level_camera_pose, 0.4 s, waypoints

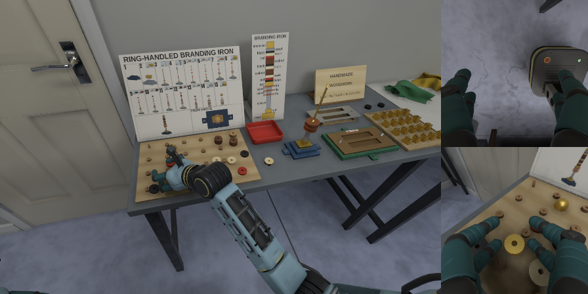R -166 484 379, -68 52 52, 61 0 79, 38, tips 19 -27 131, 19 27 131, -19 27 131, -19 -27 131. L -401 514 38, 0 100 0, 98 0 21, 112, tips 19 66 131, 19 -66 131, -19 -66 131, -19 66 131. Base. Head -12 45. Camera 1302, 0 71 71, 100 0 0
R458621345432552552561500579038t500500500i500500500m500500500r500500500 L400628259500600500598500521112t500500500i500500500m500500500r500500500 B500500500 E500500

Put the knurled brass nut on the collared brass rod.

R458621345432553552561500579032t500503500i500497500m500495501r500502502
